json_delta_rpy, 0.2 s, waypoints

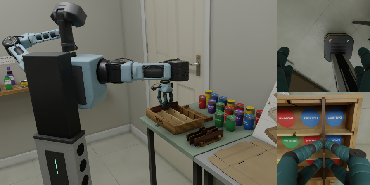R 420 -347 76, 1 3 -100, 66 75 3, 0, tips 19 -7 130, 19 7 130, -19 7 130, -19 -7 131. L 346 222 293, 0 0 -100, 0 -100 0, 112, tips 19 66 131, 19 -66 131, -19 -66 131, -19 66 131. Base. Camera -1005 -790 649, 87 37 -31, 37 -93 -7

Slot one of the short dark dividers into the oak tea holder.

{"right": {"position": {"x": -0.2, "y": 0.1, "z": -0.7}, "rotation": {"roll": 0.0, "pitch": -0.1, "yaw": 0.0}, "thumb": {"thumb_x": 0.0, "thumb_y": 12.0, "thumb_z": -6.0}, "index": {"index_x": 0.0, "index_y": -21.0, "index_z": -12.0}, "middle": {"middle_x": 0.0, "middle_y": -21.0, "middle_z": -12.0}, "ring": {"ring_x": 0.0, "ring_y": 21.0, "ring_z": -12.0}}, "left": {"position": {"x": 0.1, "y": 0.0, "z": 0.0}}}
